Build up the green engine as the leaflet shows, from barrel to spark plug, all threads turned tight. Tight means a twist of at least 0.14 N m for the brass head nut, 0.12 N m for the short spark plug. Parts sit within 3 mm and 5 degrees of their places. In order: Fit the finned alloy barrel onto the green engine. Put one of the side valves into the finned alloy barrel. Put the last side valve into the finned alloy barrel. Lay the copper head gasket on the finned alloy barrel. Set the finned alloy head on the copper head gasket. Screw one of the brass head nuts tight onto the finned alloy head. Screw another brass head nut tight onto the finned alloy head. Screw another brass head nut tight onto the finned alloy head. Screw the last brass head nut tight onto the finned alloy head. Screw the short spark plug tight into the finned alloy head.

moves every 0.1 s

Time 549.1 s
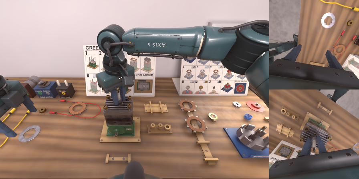C540 R487581328500600500418500443021e559525308 L409586310500600500504500600084e364537251 E500540

R500500500500558500500
R500500500500561500500
R500500500500562501493e499489497
R500500500500562501504
R500500500500561501500
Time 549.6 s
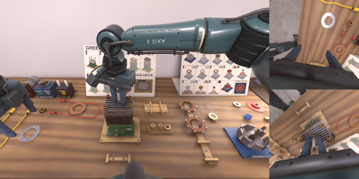C540 R487581328500600500413500549021e558520307 L409586310500600500504500600084e364537251 E500540

R500500500500561501500
R500499500500561500500e497486495
R500499500500561500500
R500499500500561501500
R500499500500561501500
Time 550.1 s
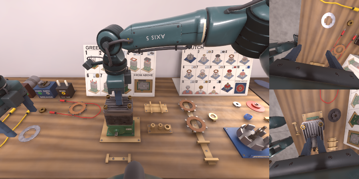C540 R487581328500600500506500600020e557514305 L409586310500600500504500600084e364537251 E500540

R500499499500561500504e496486494
R500499499500562500500
R500499499500561501500
R500499499500561501500e494484492
R500499499500561501500
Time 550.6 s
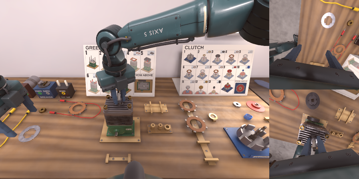C540 R487581328500600500593500537020e554507302 L409586310500600500504500600084e364537251 E500540

R500499499500562501500
R500499499500561501500
R500499499500561501500
R500499499501561501500
R500499499501557501500e489483487
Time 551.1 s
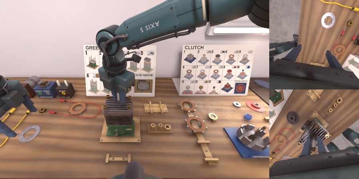C540 R487581327501600500574500433020e549500297 L409586310500600499504501600084e364537251 E500540

R500499499501536501500
R500498499500514501500
hold
hold
R500498499500491500510
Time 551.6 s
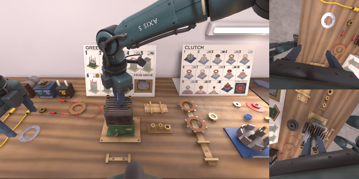C540 R487581327500600500558500419022e547497295 L410586310500600499504501600084e364537251 E500540

R500499499500480500508
R500500500500462500500
R500501500500447500500
R500500501500441500500
R500500500500439500500
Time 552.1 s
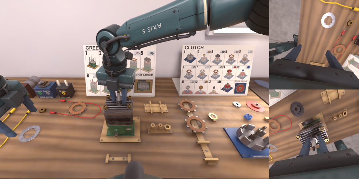C540 R487581327500600500599500488028e552502299 L409586310500600500504500600084e364537251 E500540

R500500500500439500500
R500501500501439499500e506512507
R500501500501439499500
R500500500500439500500
R500500500500440500500
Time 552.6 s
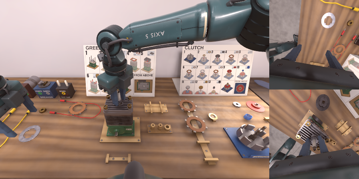C540 R487581328500600500554500584028e556510303 L409586310500600500504500600084e364538251 E500540

R500500500500439499500
R500501500500439499500e502511504
R500500500500439500500
R500500500500439500500
R500500500500439499500
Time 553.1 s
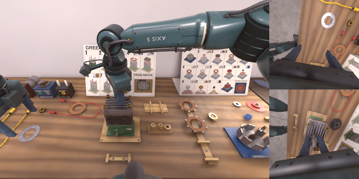C540 R487581327500600500457500590028e558517306 L409586310500600500504500600084e364537251 E500540

R500500500500439499500
R500500500500439500500
R500501500500439500500e502507502
R500501500500443499500
R500500500500465499500
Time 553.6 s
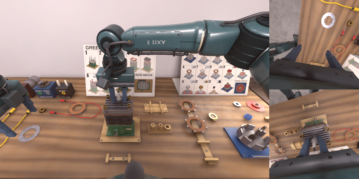C540 R487581328500600500400500503028e558522307 L409586310500600500504500600084e364537251 E500540

R500500500500491500488
R500500500500521501500
R500500500500544500500
R500500500500554500500
R500500500500556501500
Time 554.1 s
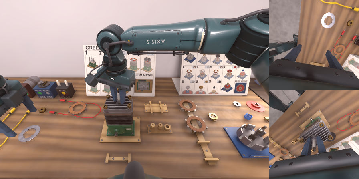C540 R487581328500600500410500543020e558520307 L409586310500600500504500600084e364537251 E500540

R500500500500557501494e499488496
R500500500500557500500
R500500500500557501500
R500499500500557501500
R501499500500557500500
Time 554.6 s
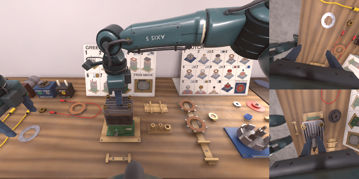C540 R487581328500600500502500600020e557515305 L409586310500600500504500600084e364537251 E500540

R501499499500557501500e497486495
R501499499500557501500
R500499499500557501500
R500499499500557501500
R500499499500557501500e494485492
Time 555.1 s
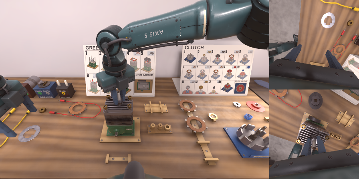C540 R487581328500600500582500557020e555509302 L409586310500600499504500600084e364537251 E500540

R500499499500556501500
R500499499500556501500
R500499499500557501500
R500499499500557501500
R500499499500557501500
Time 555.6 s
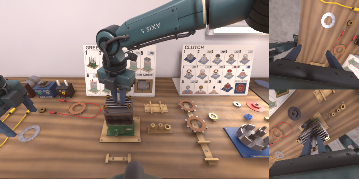C540 R487581328501600500591499458020e551501298 L409586310500600500504500600084e364537251 E500540

R500499499501557501500e489483487
R500499499501557501500
R500499499501556501500
R499498499501557501500
R499498499501553501500
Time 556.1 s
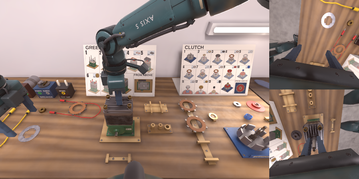C540 R487581327501600500499500400020e544494292 L409586310500600499504501600084e364537251 E500540

R499498500501534501500
hold
hold
hold
hold
R500498500501483500510
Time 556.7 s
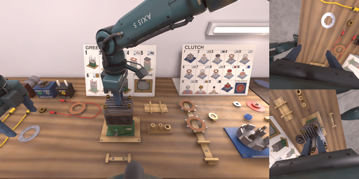C540 R487581327501600500482500402020e542492290 L409586310500600500504500600084e364537251 E500540

R500498500501465500508
R500499499500452500500
R500501499500444499500
R500501500500440500500
R500501501500439500500
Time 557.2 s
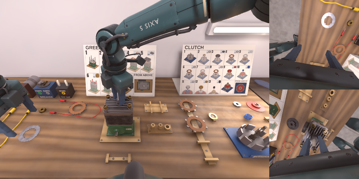C540 R487581327500600500570500429028e548498296 L409586310500600500504500600084e364537251 E500540

R500501500500439499500
R500500500500439499500e508512509
R500500500500439500500
R500500500500439500500
R500501500500439499500
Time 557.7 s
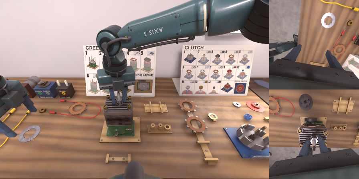C540 R487581327500600500595500533028e554506301 L409586310500600500504500600084e364537251 E500540

R500500500501439499500
R500501500500439500500
R500501499500439500500
R500500500500439500500e504510504
R500500500500439499500
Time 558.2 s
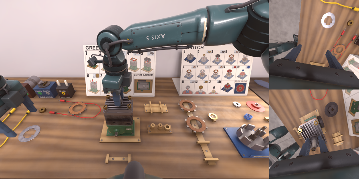C540 R487581328500600500512500599028e557513304 L409586310500600500504500600084e364537251 E500540

R500500500500439499500
R500500500500439500500
R500500500500439500500
R500500500500439499500
R500500500500439499500e500509503
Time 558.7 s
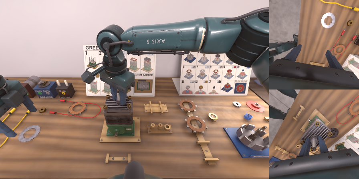C540 R487581328500600500416500554028e558520307 L409586310500600500504500600084e364537251 E500540

R500501500500439500500
R500500500500440500500
R500501500500443499500
R500500500500464499500
R500500499500491500488
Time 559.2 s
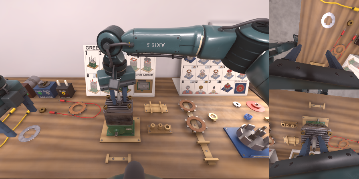C540 R487581328500600500404500470028e559524308 L409586310500600500504500600084e364537251 E500540

R500499500500521501500e500492498
R500500500500543500500
R500500500500553500500
R500500500500556501500
R500500500500556501493
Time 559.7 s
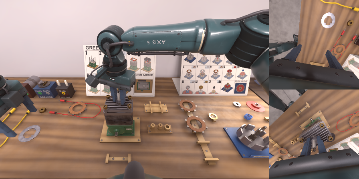C540 R487581327500600500409500540021e558521307 L409586310500600500504500600084e364537251 E500540

R500500500500556500504
R501500500500555500500
R501500500500555500500e497488496
R501500500500556500500
R501499500500556500500
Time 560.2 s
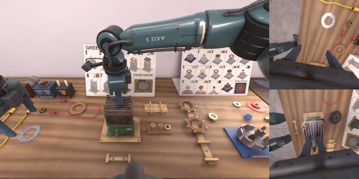C540 R487581328500600500497500600021e557516305 L410586310500600500504500600084e364537251 E500540

R501499500500556500500
R501499499500556500500e497486494
R501499499500556501500
R500499499500555501504
R500499499500555500500
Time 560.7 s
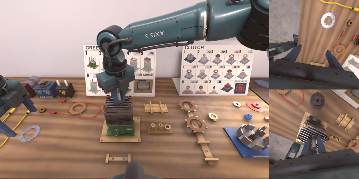C540 R487581328500600500584500555020e555510303 L409586310500600500504500600084e364537251 E500540

R500499499500556500500
R500499499500556501500e493484491
R500499499500555501500
R500499499500555501500
R500499499500556501500
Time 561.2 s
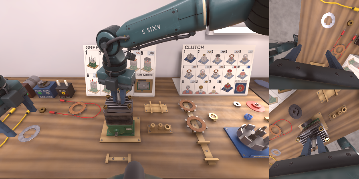C540 R487581328500600500590500457020e551502299 L409586310500600499504501600084e364537251 E500540

R500499499500556501500
R500499499501552501500
R500499499501533501500
hold
hold
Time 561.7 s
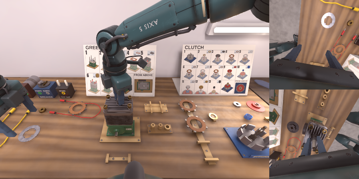C540 R487582327500600500550500413020e548498295 L409586310500600499504500600084e364537251 E500540

hold
R500499499500501500510
hold
hold
hold
R500494501
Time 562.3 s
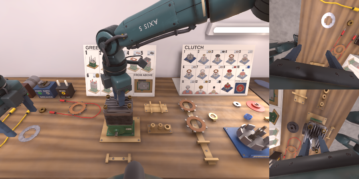C540 R487581327500600500549500413030e548498295 L409586310500600500504500600084e364537251 E500540

R500484500
R500472500
R502461499
R512461494
R528472485
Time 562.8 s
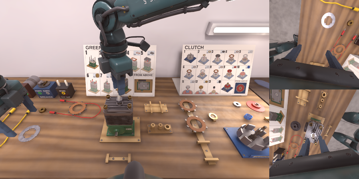C540 R489566326500600500549500413030e552492291 L410586310500600500504500600084e364537251 E500540

R540487479e539480482
R545500476
R545509476
R545513476
R544512477500500500500
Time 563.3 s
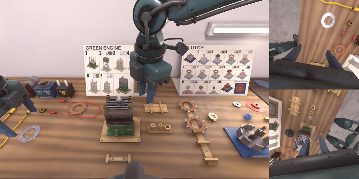C540 R511566313500600500549500413030e573485281 L409586310500600499504501600084e364538251 E500540

R542511478
R536510481
R526507486e528509492
R515504492e519511499
hold
